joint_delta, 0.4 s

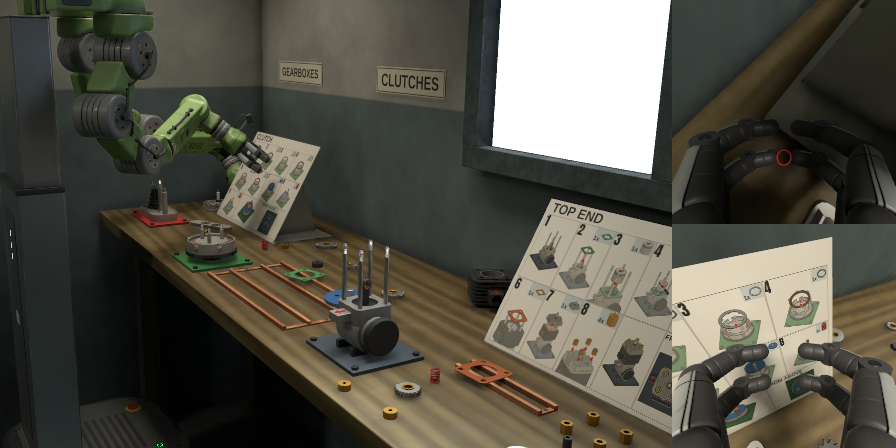R joints -41 -37 77 73 103 103 -66, 512 -59 201, 72 -30 -63, -39 -92 0, 28, tips 19 -22 131, 18 22 131, -18 22 131, -18 -22 131. L joints 22 13 42 30 68 -94 34, 630 250 27, 35 -54 -77, -84 -55 0, 11, tips 19 14 131, 18 -13 130, -18 -15 131, -18 15 131. Torso joints 729. Base. Camera -434 -2009 548, 50 83 -23, 86 -52 1

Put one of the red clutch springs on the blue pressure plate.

R500500500500500500500501t500499500i500501500m500500500r500500500 L513371628577455498645501t500500500i500499500m500501500r500498499 B500500500
